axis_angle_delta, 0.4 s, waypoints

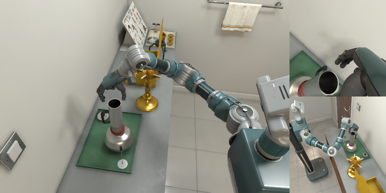R 570 -268 358, -1 0 -100, 100 9 -1, 71, tips 15 4 124, 24 89 126, 6 90 126, -9 40 66, -22 39 59. Base. Camera 410 342 992, 3 -71 -71, -100 -7 3

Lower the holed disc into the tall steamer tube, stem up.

position: -0.3 1.0 0.6; rotation: -0.37 -0.91 0.18 0.1; gripper: 5.8; thumb: 0.0 0.9 0.0; index: 0.0 -0.9 0.0; middle: 0.0 -1.0 0.0; ring: 0.0 0.0 0.0; little: 0.0 0.0 0.0
base: 0.0 0.0 0.0
